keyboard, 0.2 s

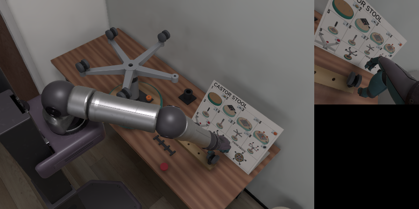R 297 1159 668, -1 100 0, 84 1 54, 65, tips 15 7 124, 24 87 125, 6 87 125, -10 40 66, -22 39 59. Base. Camera 1307, 1 77 64, 100 -1 0

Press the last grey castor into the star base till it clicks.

> d1 f18 s1 x1
